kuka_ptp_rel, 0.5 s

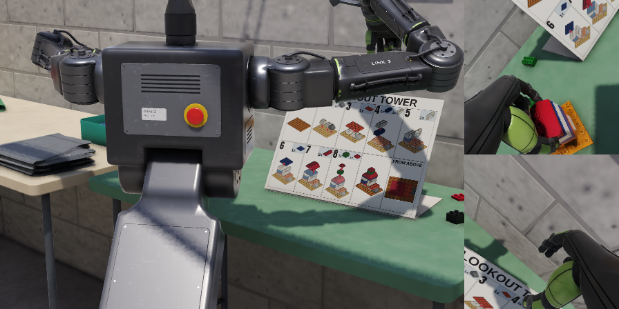R joints 103 75 -69 109 73 -98 50, 449 -408 334, 1 0 -100, 92 -39 1, 73, tips 15 3 125, 23 91 125, 6 91 125, -10 41 66, -22 39 59. L joints 98 39 -111 120 59 -43 45, 424 43 97, 3 1 -100, -63 77 -1, 39, tips 15 -8 124, 15 -81 125, 6 -45 63, -10 -43 56, -22 -42 51. Torso joints 371. Base. Camera -1362 -353 564, 95 17 -25, 17 -98 -1

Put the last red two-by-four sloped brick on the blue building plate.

R: PTP_REL {A1 -0.05, A2 -0.20, A3 -0.06, A4 -0.22, A5 -0.09, A6 0.03, A7 -0.03}
R: GRIP(73.6)
L: PTP_REL {A1 -1.24, A2 -0.26, A3 -0.41, A4 -0.57, A5 -1.34, A6 0.18, A7 0.12}
L: GRIP(24.0)
L: SET_thumb({thumb_x 1.0, thumb_y -8.4, thumb_z -4.0})
L: SET_index({index_x 1.1, index_y 8.4, index_z -4.2})
L: SET_middle({middle_x 0.0, middle_y 0.0, middle_z -1.3})
L: SET_ring({ring_x 0.0, ring_y 0.1, ring_z -1.2})
